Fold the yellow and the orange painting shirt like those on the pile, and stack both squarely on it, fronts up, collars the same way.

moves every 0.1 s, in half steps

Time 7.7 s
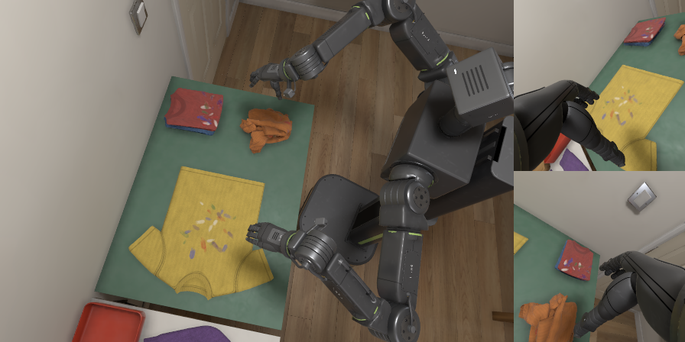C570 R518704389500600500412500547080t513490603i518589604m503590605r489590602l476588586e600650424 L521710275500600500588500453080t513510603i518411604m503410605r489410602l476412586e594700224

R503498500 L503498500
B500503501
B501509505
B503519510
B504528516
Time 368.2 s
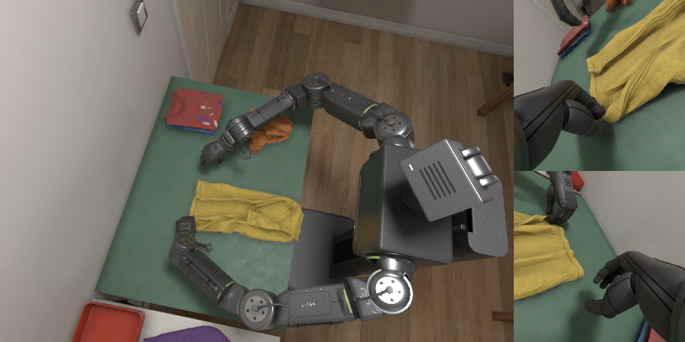C570 R476763349494600497409493460026t513520604i518559605m503559605r490559602l477560592e564716399 L459783293500600501512501401000t513470606i519457606m503457606r489461603l477458592e516713230

Lt500492498i499503499m500502499
Lt501482494i498508497m501504497
Lt502474490i498512495m501505496
Lt503472488i498514494
Lm501507497
Lt503473488i496514494
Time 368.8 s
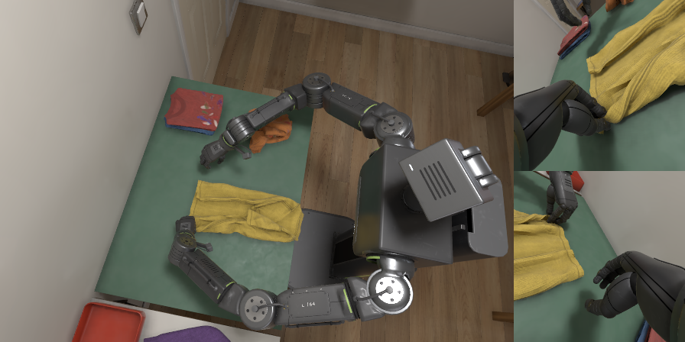C570 R476763349494600497409493460026t513520604i518559605m503559605r490559602l477560592e564716399 L459783293500600501512501401000t513468605i519457606m504458606r490462602l477460592e516713230

hold
hold
Lt502473488m499508496
hold
L503494503
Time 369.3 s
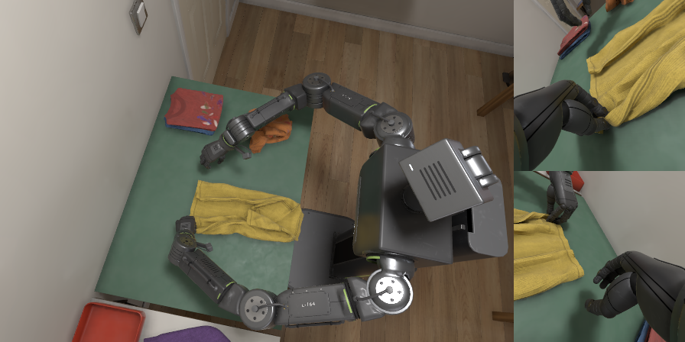C570 R476763349494600497409493460026t513520604i518559605m503559605r490559602l477560592e564716399 L459783293500600501512501401000t512466605i521459605m502457606r490462602l477460592e516713230

L503486506t503473488
L504476510500502500500
L504470513
L504466516
L505468517500502500500m502509496
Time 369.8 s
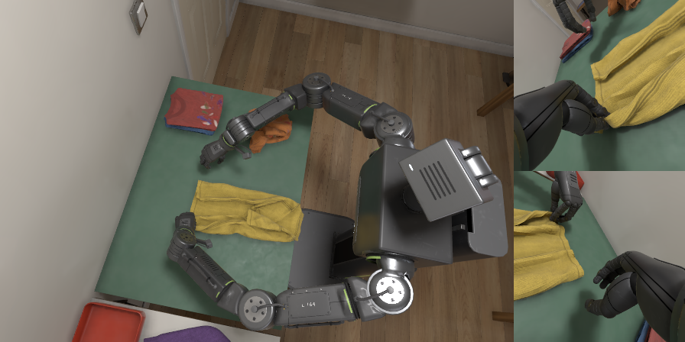C570 R476763349494600497409493460026t513520604i518559605m503559605r490559602l477560592e564716399 L459778296500600501511501401000t511466605i521459605m502457606r490462602l477460592e516711230

L505472514
L504480510
L504488504
Li495513494
hold
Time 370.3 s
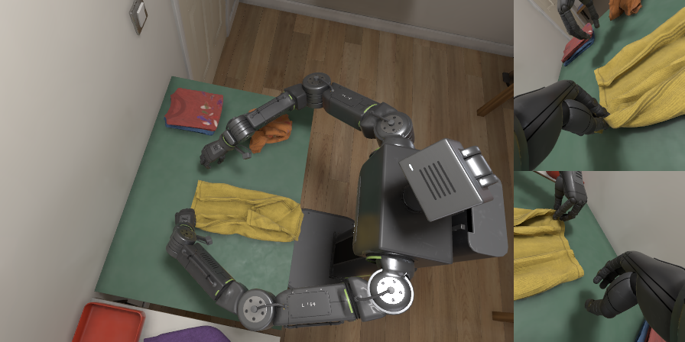C570 R476763349494600497409493460026t513520604i518559605m503559605r490559602l477560592e564716399 L459775298500600501511501401000t511465605i519458605m502457606r490462602l477460592e515709230

hold
Lt505474489
hold
L501498501
L503496506500502500500
L504494513
L503490519499504501500
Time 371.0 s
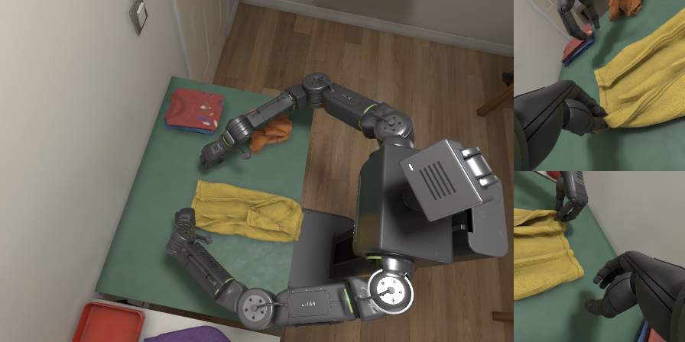C570 R476763349494600497409493460026t513520604i518559605m503559605r490559602l477560592e564716399 L459774298500600501510501400000t509465605i517457606m501456607r490462602l477460592e515709231

L503490524
L503490527500504500500
L504492529
L506492527500504500500
L506496527
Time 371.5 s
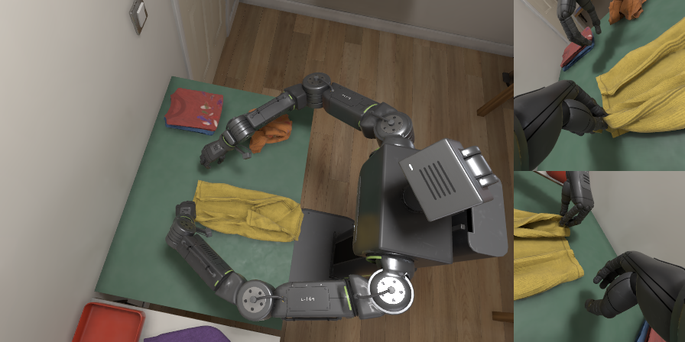C570 R476763349494600497409493460026t513520604i518559605m503559605r490559602l477560592e564716399 L460773304500600500507500400000t509465605i517457606m501456607r490462602l477460592e514708236

L505502526
L505510526
L506516527501502501500
L505520526
L506522524
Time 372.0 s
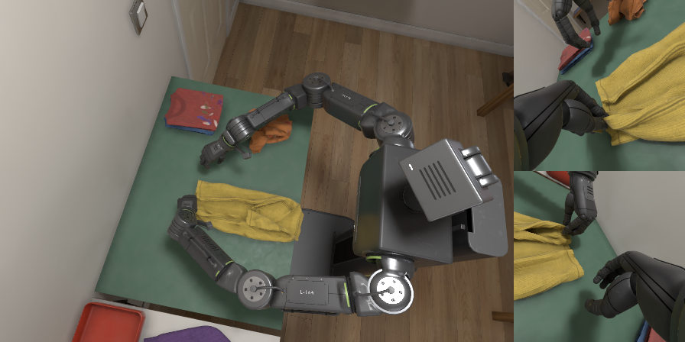C570 R476763349494600497409493460026t513520604i518559605m503559605r490559602l477560592e564716399 L460775310500600500506500400000t509465605i517457606m501456607r490462602l477460592e515710242

L506518519500502500500
L504514513
L504506507
hold
hold
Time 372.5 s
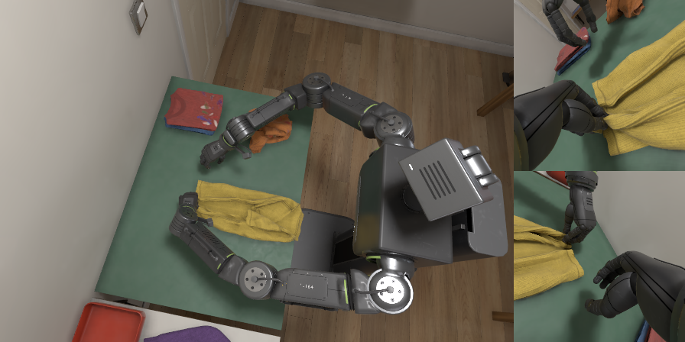C570 R476763349494600497409493460026t513520604i518559605m503559605r490559602l477560592e564716399 L460778313500600500505500400000t509465605i517457606m501456607r490462602l477460592e516712247

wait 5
L503502494t506476490i499514494m503509495r500499500l500499500
L503506492t504489495i500504498m502501497r499493500l499494501
Lt503507499i501491500m501490499r499487501l499484501
Lt504515500i501486500m501489499r499482500l499483501
Lt504517500i500483500m501488499r500486500l500488500
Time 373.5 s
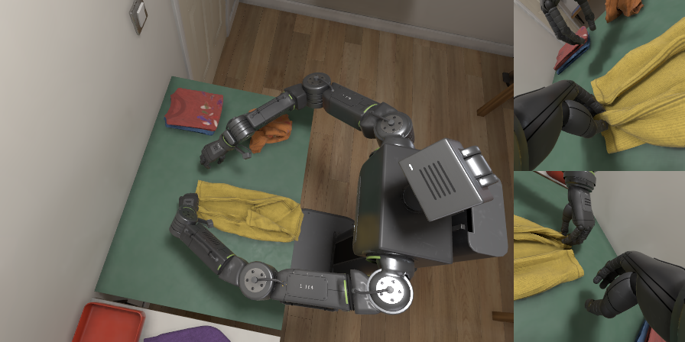C570 R476763349494600497409493460026t513520604i518559605m503559605r490559602l477560592e564716399 L460779312500600500505500400007t511469604i518450606m503448606r489450603l476447593e516712247

Li500490499m501493499r501491499
Lt500505500l501496499
Li500501500
Lt500499500
Lt500499500
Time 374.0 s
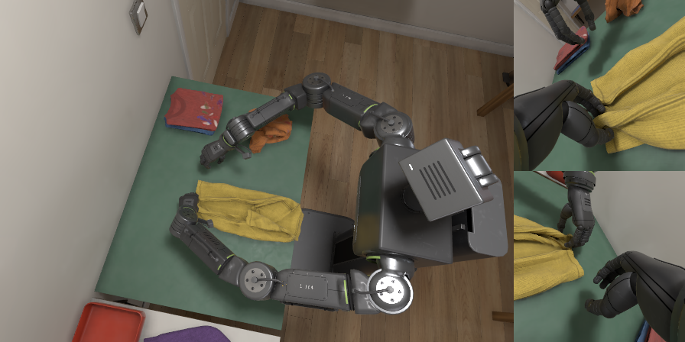C570 R476763349494600497409493460026t513520604i518559605m503559605r490559602l477560592e564716399 L460779312500600500505500400026t513480604i518441605m504441605r489441602l477439592e516712247

L503494497t500504500i500495500m500495500r500495500l500495500
L502488496500498500500t500505500
L499480496500496500500e495484494
Re494494500 L497470494500494500500
L496462493500492500500
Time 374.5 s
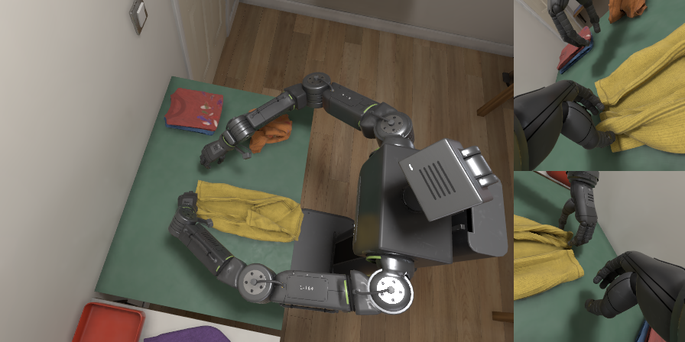C570 R476763349494600497409493460026t513520604i518559605m503559605r490559602l477560592e564716399 L460776312500600500507500400036t513485604i518436605m504436605r489436602l477435592e515710245

L496458493500490500500
L495458491500490500500
L495462491500488500500
L496470490500486500500
L496478487500484500500
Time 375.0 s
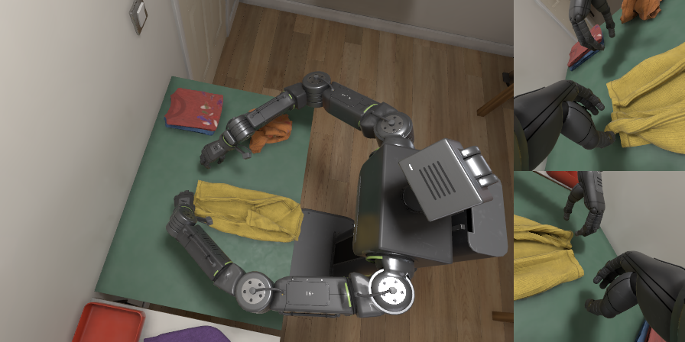C570 R476763349494600497409493460026t513520604i518559605m503559605r490559602l477560592e564715400 L458769310500600500516500401036t513485604i518436605m504436605r489436602l477435592e513705240

L496482484500482500500
L494484478500478500500
L494486476500474500500
L493488471500470500500
L494488470501468501500
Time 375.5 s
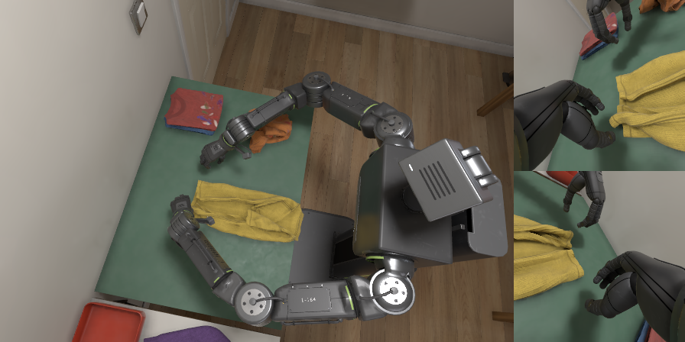C570 R476763349494600497409493460026t513520604i518559605m503559605r490559602l477560592e564715400 L456766306500600500534500406036t513485604i518436605m504436605r489436602l477435592e513702233

L494490467501466501500e497472470
L494490467500466500500
L494490467500466500500
L493490469500466500500
L494492470500468500500
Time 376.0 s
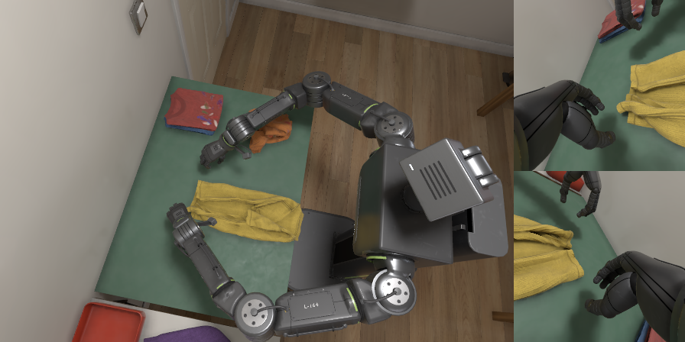C570 R476763349494600497409493460026t513520604i518559605m503559605r490559602l477560592e564715400 L454764299500600500556500417036t513485604i518436605m504436605r489436602l477435592e513695226

L495492474500470500500
L497494479500474500500
L499494482500480500500
L499496484500486500500
L499496490500492500500
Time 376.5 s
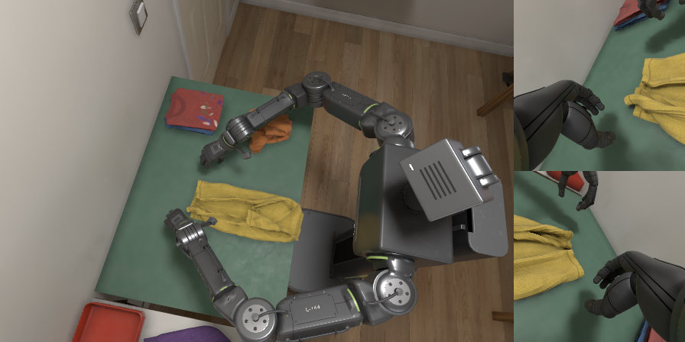C570 R476763349494600497409493460026t513520604i518559605m503559605r490559602l477560592e564715400 L453763295500600500569500427036t513485604i518436605m504436605r489436602l477435592e513692223

L502498496
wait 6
L503500500
hold
hold
hold
R499502496t500497500i500503500m500503500r500504500l500504500 L504500502500498500500t500503500i500497500m500498500r500497500l500497500
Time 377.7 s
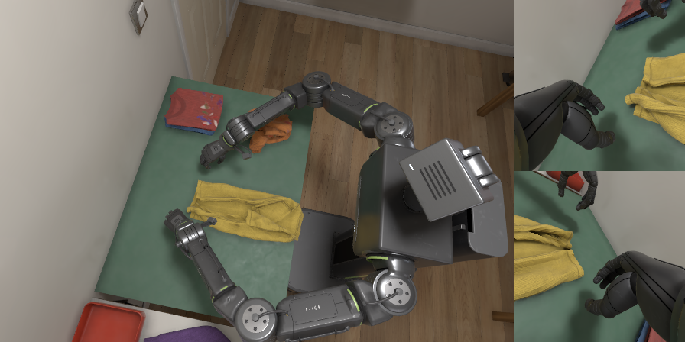C570 R476763349494600497409493460026t513520604i518559605m503559605r490559602l477560592e564715400 L453763295500600500569500428036t513485604i518436605m504436605r489436602l477434592e513692223

R498504491500502500500t500491500i500509500m500509500r500509500l500509500 L505504506500496500500t500508500i500492500m500492500r500492500l501494500
R491510484500506497500t500490500i500509500m500509500r500509500 L508508512500494500500e495498518
R485514478500508497500i500507500l500506500 L511514517500492500500
R481520471500510497500r500503500 L510518523500490500500l500498500
R477522466503512497500t500499500 L513522526500490500500l500498500
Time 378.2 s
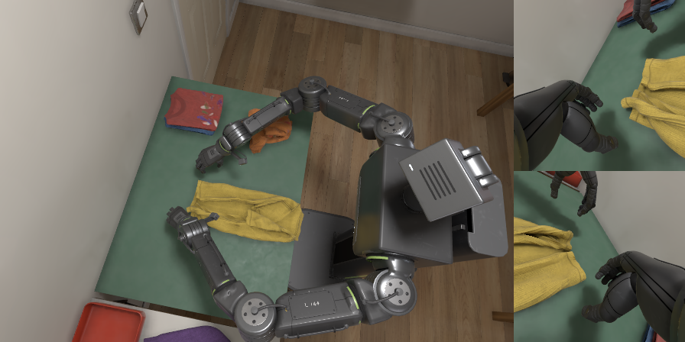C570 R473766345495600498407495464045t513510604i518568605m503568605r490569602l477570592e561717396 L454766298500600500573500432051t512493604i518428605m504428605r489428602l477428592e512691226

R475526464503512497500 L514526530500488500500
R473526462502512496500 L516528532500486500500l500499500
R473526462502514496500 L516526532501486501500
R473524462502514496500 L514524530501488501500
R477522466503512497500 L514524528500488500500
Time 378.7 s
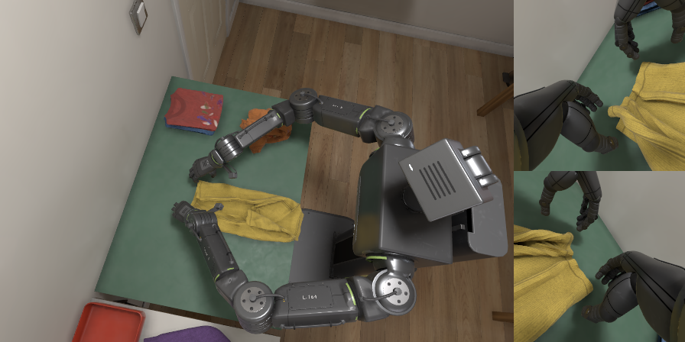C570 R467772337499600499404499473046t513510604i518569605m503568605r490569602l477570592e554720386 L457772305500600500579500439052t513493604i518428605m504428605r489428602l477426592e512695232

R480520469501510499500 L513520523500490500500
R485514478501508499500 L511514517500492500500
R491510484 L508510512
hold
hold
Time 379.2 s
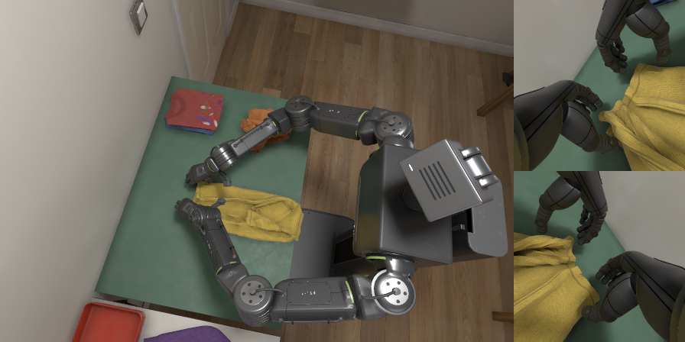C570 R465775334500600500403500477046t513510604i518569605m503568605r490569602l477570592e550722380 L458775308500600500582500442052t513493604i518428605m504428605r489428602l477426592e512698235

R501500499
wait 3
R501502499 L503504500
R500508500 L501510501
R499518499 L500520503
R499526499 L500526503
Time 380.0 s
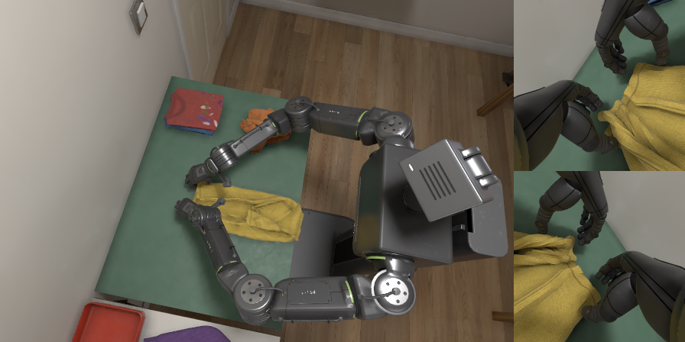C570 R464776334500600500403500477046t513510604i518569605m503568605r490569602l477570592e550723379 L458776308500600500582500442052t513493604i518428605m504428605r489428602l477426592e512699236

R499532499 L500530503
R499532499 L500530503
R499526499 L501526504e503514521
R500520497 L501520501
L501510501
